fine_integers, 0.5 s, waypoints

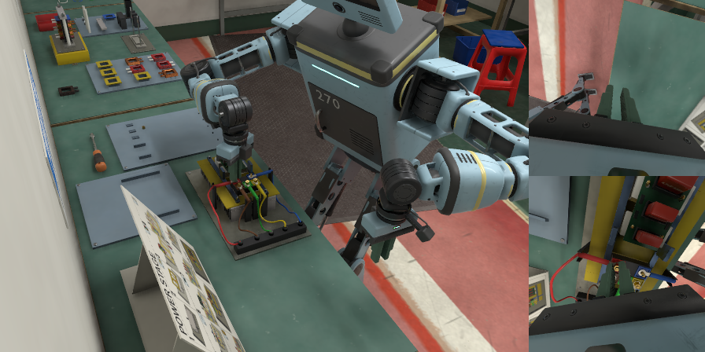R 436 -84 97, 1 0 -100, -96 -27 -1, 9. L 400 393 144, 1 0 -100, 96 -28 1, 15. Base. Camera 1088 751 911, -53 -59 -61, -76 65 3
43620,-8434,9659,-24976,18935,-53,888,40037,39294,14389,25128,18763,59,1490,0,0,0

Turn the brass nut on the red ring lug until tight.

43595,-8353,9677,-27233,15488,17,1888,40032,39285,14417,25122,18764,65,1490,8,-1,2
